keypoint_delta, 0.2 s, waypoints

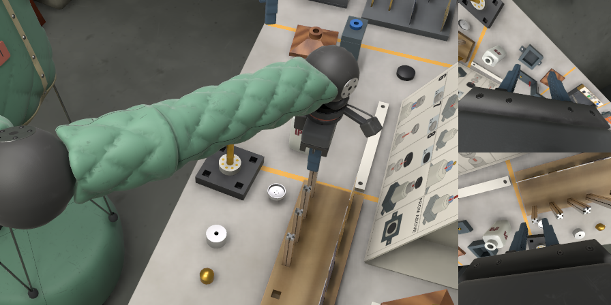R 158 940 738, 0 100 0, -32 0 -95, 30. L 76 832 1022, 0 100 0, -14 0 99, 56. Camera 1873, 0 78 62, 100 0 0

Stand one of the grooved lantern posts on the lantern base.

R500502500501500499501500499 L500500500
